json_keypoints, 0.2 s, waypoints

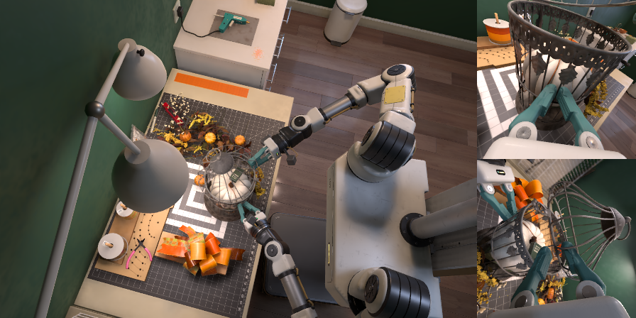R 379 -178 272, 71 65 -29, 35 3 93, 15. L 391 -63 156, 61 -73 -31, -77 -64 0, 1. Camera 432 211 1217, 0 -39 -92, -99 -13 6
{"right": {"points": [294.0, -256.3, 306.3, 372.5, -179.0, 255.6, 384.8, -178.0, 288.2]}, "left": {"points": [317.3, 24.2, 193.2, 382.5, -70.1, 156.0, 398.9, -56.3, 156.0]}}

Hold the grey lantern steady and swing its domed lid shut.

{"right": {"points": [284.1, -262.0, 295.3, 365.3, -184.9, 248.7, 375.7, -183.7, 282.0]}, "left": {"points": [317.6, 23.8, 193.4, 383.4, -70.0, 156.5, 398.7, -57.2, 156.5]}}
